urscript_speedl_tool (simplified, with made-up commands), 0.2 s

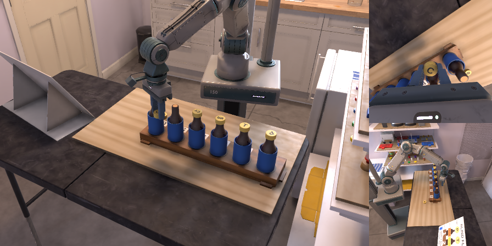R -95 665 995, 0 100 -1, -57 0 82, 32. Base. Camera 851, -1 58 81, 100 1 0

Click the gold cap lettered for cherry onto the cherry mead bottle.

speedl(in_tool([-0.107, 0.001, -0.097, -0.03, 0.03, -0.63]), a=5)
rq_move(253)
set_base([0.000, 0.000, 0.00])
